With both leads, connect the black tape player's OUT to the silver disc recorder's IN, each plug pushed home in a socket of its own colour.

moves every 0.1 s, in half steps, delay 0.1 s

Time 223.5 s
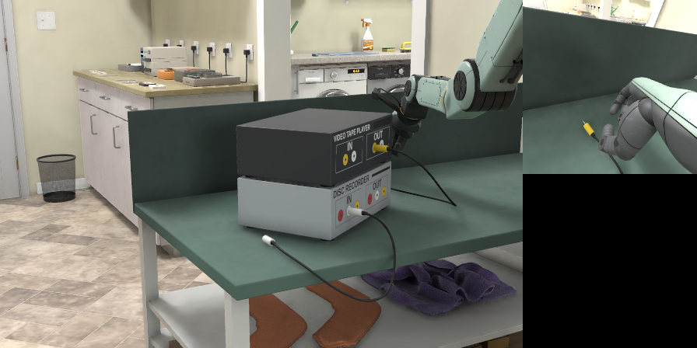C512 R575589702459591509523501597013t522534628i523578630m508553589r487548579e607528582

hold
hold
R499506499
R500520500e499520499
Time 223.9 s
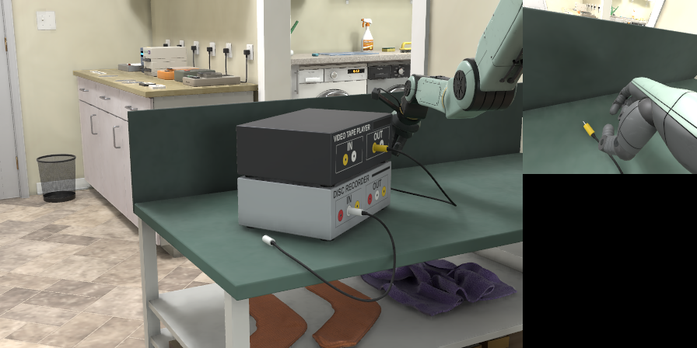C512 R575589702459591509523500597013t522534628i523578630m508553589r487548579e607528582

R500534500e500540497
R500540500e500546497
R500532500e500536497
R500518500e500520500
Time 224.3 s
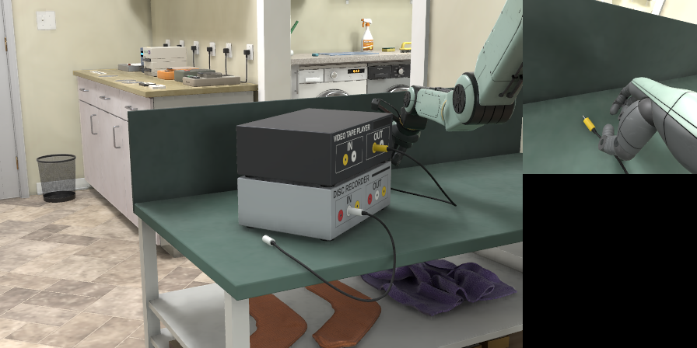C512 R575597702459591509523501597013t522534628i523578630m508553589r487548579e606534582

hold
hold
hold
R500502500
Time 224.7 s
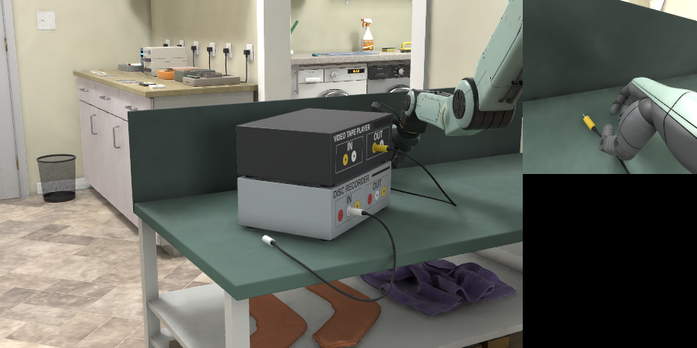C512 R575598702459591509523501597013t522534628i523578630m508553589r487548579e607537582

hold
R483506502
R457516505501498499500
R448522506
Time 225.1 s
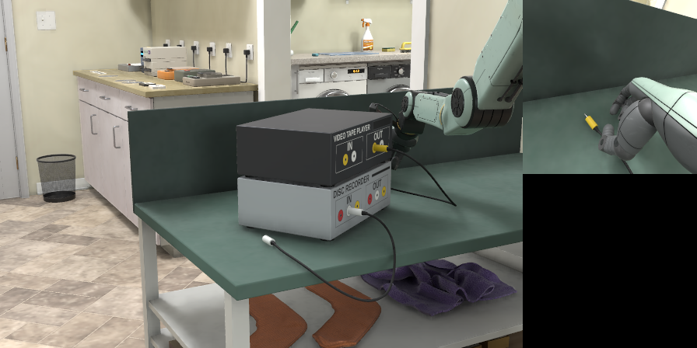C512 R572599703459591509523500597013t522534628i523578630m508553589r487548579e606536582

R455524507501498501500
R472522505
R490520501
R500520500
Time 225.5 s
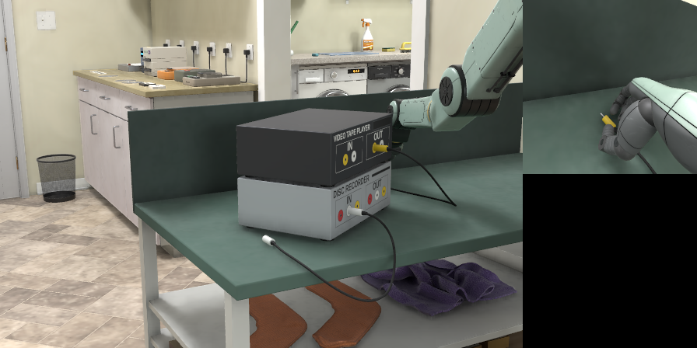C512 R564604704458590509521500598013t522534628i523578630m508553589r487548579e601531587

R500520500
R500514500
hold
Rt500500501
